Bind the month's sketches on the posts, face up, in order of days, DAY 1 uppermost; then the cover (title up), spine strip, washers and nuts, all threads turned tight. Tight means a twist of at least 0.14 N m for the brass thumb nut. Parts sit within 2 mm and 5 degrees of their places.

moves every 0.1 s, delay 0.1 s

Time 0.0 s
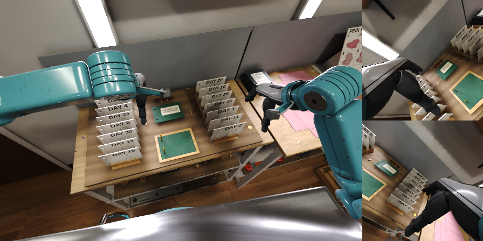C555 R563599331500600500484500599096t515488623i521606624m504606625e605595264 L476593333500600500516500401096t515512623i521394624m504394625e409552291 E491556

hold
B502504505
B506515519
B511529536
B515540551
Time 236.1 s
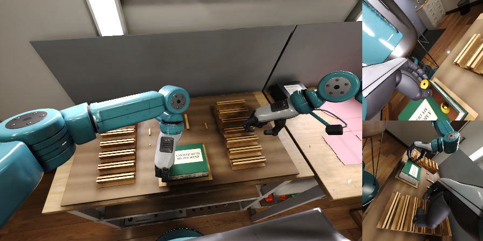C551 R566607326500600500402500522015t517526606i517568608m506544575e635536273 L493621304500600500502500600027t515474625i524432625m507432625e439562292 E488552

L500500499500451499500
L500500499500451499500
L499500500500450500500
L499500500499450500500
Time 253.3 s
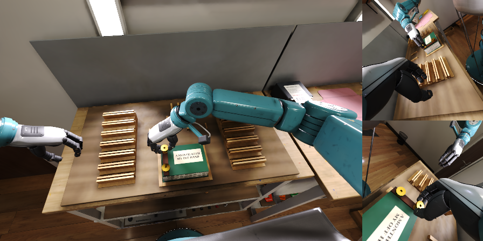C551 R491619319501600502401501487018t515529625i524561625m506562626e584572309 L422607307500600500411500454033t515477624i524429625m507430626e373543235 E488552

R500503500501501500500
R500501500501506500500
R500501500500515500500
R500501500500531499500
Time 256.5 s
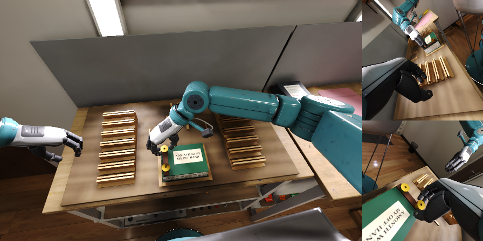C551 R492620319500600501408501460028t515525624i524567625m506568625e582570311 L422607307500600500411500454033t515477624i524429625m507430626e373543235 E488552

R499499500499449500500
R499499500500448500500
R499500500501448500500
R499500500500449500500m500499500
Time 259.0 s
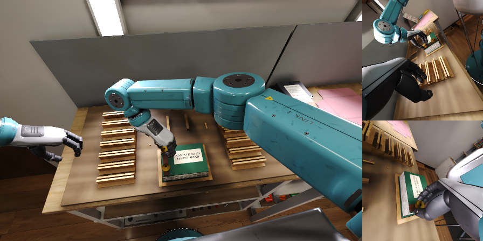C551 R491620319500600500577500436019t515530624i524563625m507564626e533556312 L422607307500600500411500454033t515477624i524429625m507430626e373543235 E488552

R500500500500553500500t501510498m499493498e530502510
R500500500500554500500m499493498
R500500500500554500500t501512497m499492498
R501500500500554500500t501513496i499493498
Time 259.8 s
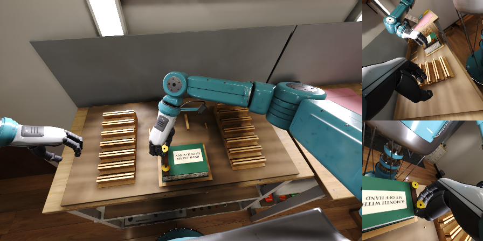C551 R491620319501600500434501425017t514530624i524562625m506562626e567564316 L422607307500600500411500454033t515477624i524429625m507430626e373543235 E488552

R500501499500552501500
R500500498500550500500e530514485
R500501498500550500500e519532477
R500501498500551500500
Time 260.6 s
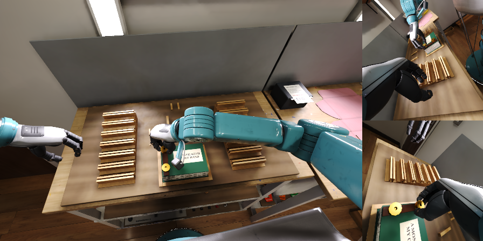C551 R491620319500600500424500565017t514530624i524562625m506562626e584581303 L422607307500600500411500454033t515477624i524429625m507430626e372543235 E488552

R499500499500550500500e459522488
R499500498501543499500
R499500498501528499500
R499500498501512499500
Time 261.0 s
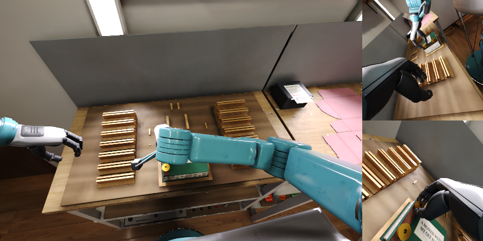C551 R491620319499600500482500598017t514530624i524562625m506562626e568590297 L422607307500600500411500454033t515477624i524429625m507430626e373543235 E488552

hold
hold
R499500499500498499500t503512496
R499500499500495499500t501505499i499497500m500497499
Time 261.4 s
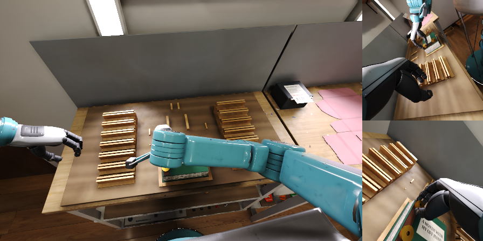C551 R491620319499600500487500599017t515530624i524562625m506562626e565592296 L422607307500600500411500454033t515477624i524429625m507430626e373543235 E488552

R499500499500491499500t500499500i500501500m500501500
R499500499500486500500i500501500
R500500499499472500500t500498500i500502500m500502500e527487510
R500501499499457500500t500498500i500502500m500502500
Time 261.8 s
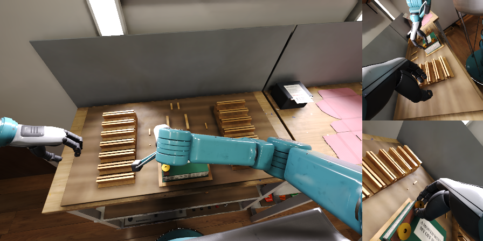C551 R491620319500600500470500595020t515529624i525564626m505564626e568590297 L422607307500600500411500454033t515477624i524429625m507430626e373543235 E488552

R501500500500450500500t500496500i500504500m500503500
R501500500500449500500
R501500501500449500500t500499500
R501500501500449500500
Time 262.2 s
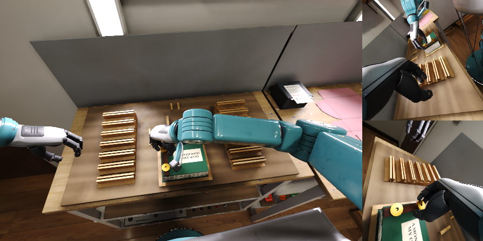C551 R491620319501600500414501551027t515525624i525567626m506568627e583581303 L422607307500600500411500454033t515477624i524429625m507430626e372543235 E488552

R501500501499450501500m500501499
R500500502499451501500
R500499502500451500500i499500500m501500499
R499499501500450500500
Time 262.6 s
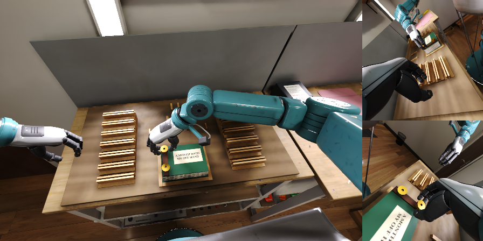C551 R491620319500600500402500480027t515526624i525568626m506568626e585570310 L422607307500600500411500454033t515477624i524429625m507430626e372543235 E488552

R499500500499449500500
R499500500500448500500
R499499500500448500500
R500499500500449500500
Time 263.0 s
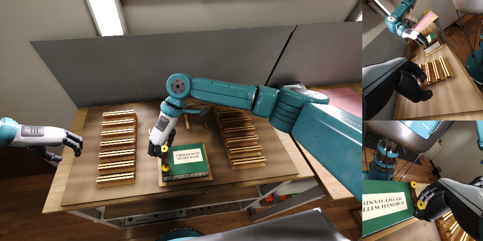C551 R491620319500600500443500418027t515526624i524568626m506568625e570567315 L422607307499600500411499454033t515477624i524429625m507430626e373543235 E488552

R500500500500449500500
R500501500501449500500e450485499
R499500500501449500500
R499500500501449499500e459481494
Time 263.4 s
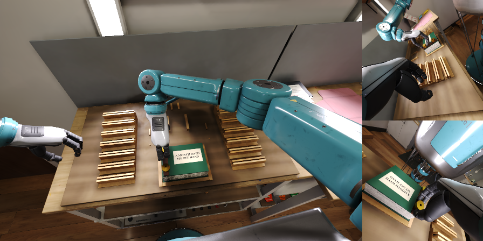C551 R491620319499600500515500401027t515526624i524568626m507568625e549562315 L422607307500600500411500454033t515477624i524429625m507430626e373543235 E488552

R500500500501449499500
R500500501501450500500
R499500500500455500500
R499500500500462500500
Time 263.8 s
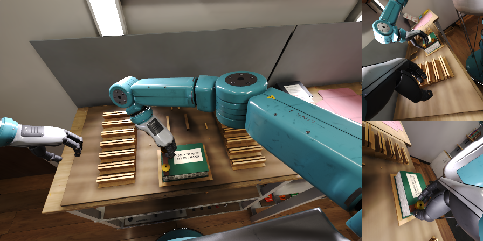C551 R491620319500600500578500438027t515526624i524568626m507568625e534556313 L422607307500600500411500454033t515477624i524429625m507430626e373543235 E488552

R500500500500477500500
hold
R500501500500499500500
hold
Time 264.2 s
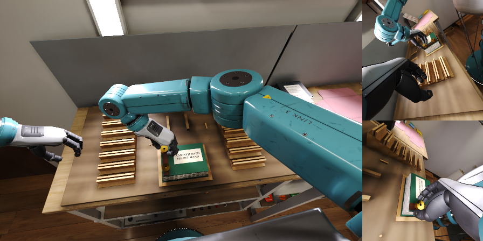C551 R491620319500600500593500462027t515526624i524568626m507568625e532554312 L422607307500600500411500454033t515477624i524429625m507430626e372543235 E488552

Rt500503500i500496500m500498500
R500500500500501500500t500505500i500494500m500495500
Rt500505500i500494500m500495500
R500500500500502500500t500505500m500495500
R500500500500503500500t501502499i500497499m500499499
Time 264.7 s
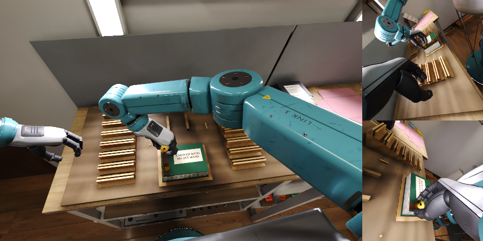C551 R491620319500600500592500461020t515529625i524564626m507565626e532555312 L422607307500600500411500454033t515477624i524429625m507430626e373543235 E488552

R500500500500505500500t501507498i499495498m500497498
R500500500500507500500t501512496i499493497m500495497
R500500500500513500500t501513496i499493498m499494498
R500499500500521500500t502513496i499493498
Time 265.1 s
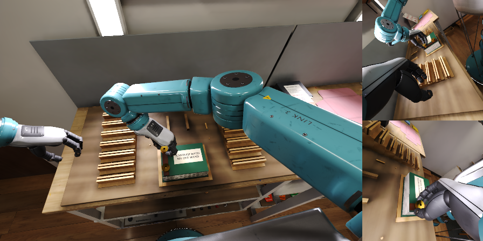C551 R491620319500600500589500455018t515530624i524562625m507564625e532555312 L422607307500600500411500454033t515477624i524429625m507430626e373543235 E488552

R500499500500534500500
R500500500500547500500m500494498e519506506
R500500500500553500500
R501500499500554500500
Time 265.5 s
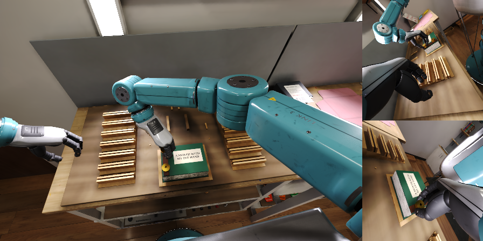C551 R491620320500600500557500418017t514531624i524562625m506563625e536557313 L422607307500600500411500454033t515477624i524429625m507430626e373543235 E488552

R501500499500554500500t502510497m500496498e547511508
R501500500500554500500t502509498i499494499
R501500500500554500500t503511497i498494498
R501500499500554500500t503512497i498493498m500495498
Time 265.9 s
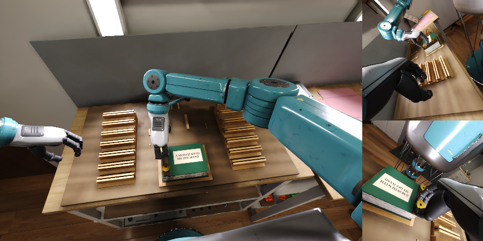C551 R491620319500600500481500402017t514530624i524562626m506563625e555562316 L422607307500600500411500454033t515477624i524429625m507430626e373543235 E488552

R501500499500554500500t503513497e553506495
R500500499500554501500
R500500499500553501500
R500500498500552500500e531516484
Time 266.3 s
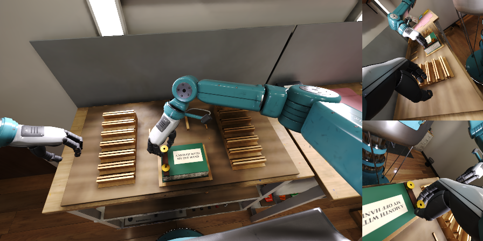C551 R491620319501600500416501446017t514530624i524562626m506563625e577565314 L422607307500600500411500454033t515477624i524429625m507430626e373543235 E488552

R500501498500551500500e519534475
R500501499500552500500
R500500499501553500500
R499500499501554500500
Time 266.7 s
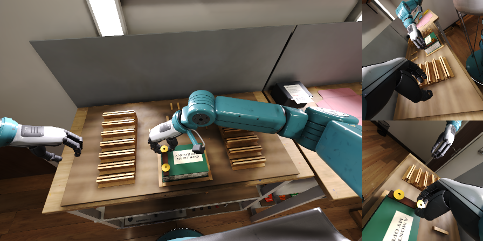C551 R491620319501600499402501520017t514531624i524562626m506564625e586576306 L422607307500600500411500454033t515477624i524429625m507430626e372543235 E488552

R499501499501555500500
R499500499501555500500
R499500499501550499500
R499500500500543499500
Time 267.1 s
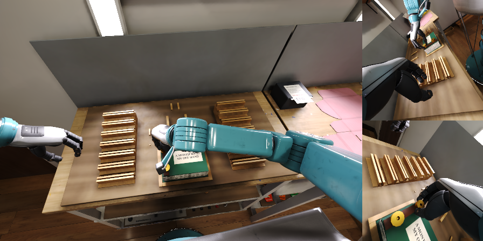C551 R491620319499600499446500584017t514531624i524562626m506564625e576588298 L422607307500600500411500454033t515477624i524429625m507430626e372543235 E488552

R499500499500528499500
R499500499501512499500
R499500499501503499500
Rt505511497
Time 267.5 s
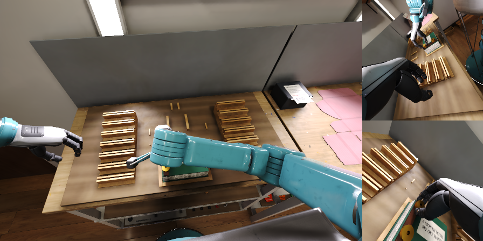C551 R491620319499600500486500599017t514531624i524562626m506564625e565593294 L422607307500600500411500454033t515477624i524429625m507430626e373543235 E488552

Rt504508498i499494498m500496499
Rt504509497
Rt502506498i499496498m500497499
R499500499500498500500t500502500i500499500m500499500
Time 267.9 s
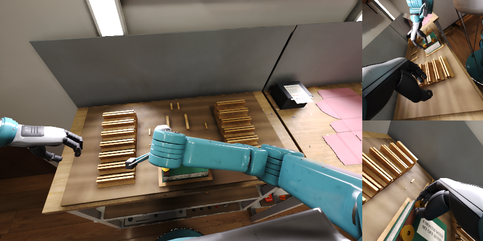C551 R491620319500600500487500599018t515531624i524562626m506564625e564593294 L422607307500600500411500454033t515477624i524429625m507430626e372543235 E488552

R499500499500495500500t500499500i500501500m500501500
R500500499500491500500t500499500i500501500
R500500500500483500500t500498500i500502500m500502500
R500500500500468500500t500497500i500502500m500502499
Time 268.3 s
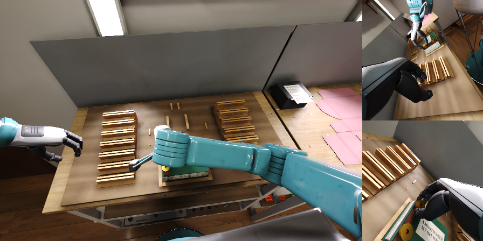C551 R491620319500600500477500597021t514529624i524564626m506566625e567593294 L422607307500600500411500454033t515477624i524429625m507430626e373543235 E488552

R501500500500455499500t500497500i500503500m500503499e539479516
R501500500500449500500m500501500
R501500501499448500500i499502500
R501500501499448500500t501499500
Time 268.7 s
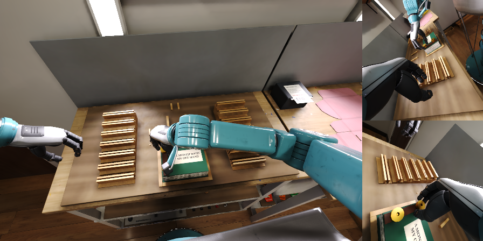C551 R491620319501600500422500563026t514526624i524567626m506568625e580585300 L422607307500600500411500454033t515477624i524429625m507430626e372543235 E488552

R501499501499448501500
R501499502499449501500
R500500502500449501500
R500500502500448500500
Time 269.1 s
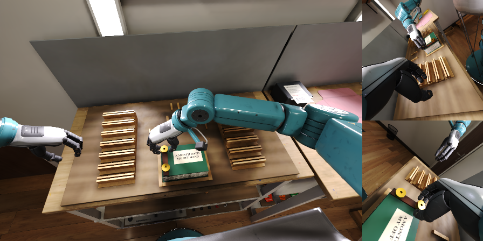C551 R491620319501600500400501491027t515526624i523568626m506568625e585573308 L422607307500600500411500454033t515477624i524429625m507430626e372543235 E488552

R499499501500448500500
R499499500499448500500
R500500500499448500500
R500500500500448500500
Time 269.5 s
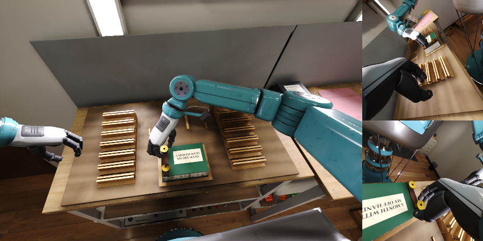C551 R491620319500600500435500424027t515526624i523568626m506568625e572569314 L422607307500600500411499454033t515477624i524429625m507430626e373543235 E488552

R499500500500448500500
R499499500500448500500
R499500500501450500500
R500500500501456500500e463481498
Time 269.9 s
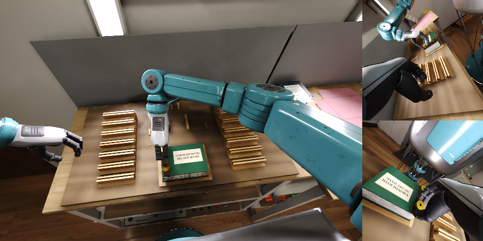C551 R491620319500600499506499400027t515526624i523568626m506568625e551564315 L422607307500600500411500454033t515477624i524429625m507430626e373543235 E488552

R500500500501466500500
R500500501501482500500
R500500501500494499500
hold
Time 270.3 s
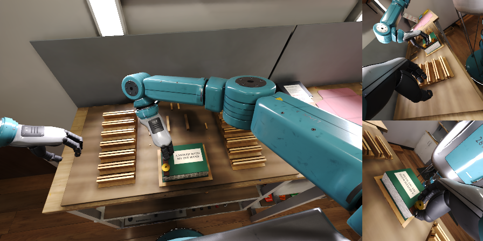C551 R491620319500600500545500411027t515526624i523568626m506568625e539559314 L422607307500600500411500454033t515477624i524429625m507430626e373543235 E488552

hold
R500501500501501500500t500504500i500495500m501496500
R500501500501502501500t500505500i500494500
R500500500500502500500i500494500m500495500
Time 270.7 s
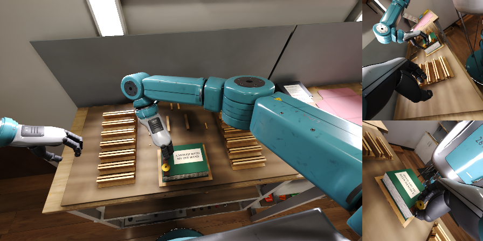C551 R491620320500600500544500410024t515527624i523566626m506566625e539559313 L422607307500600500411500454033t515477624i524429625m507430626e373543235 E488552

R500500500500503500500t500499500i500498499m500495500
R500500500500505500500t500502499i500497499m500499499
R500500500500507500500t501508498i500495498m500498498
R500500500500514500500t502513497i499493499m499496498
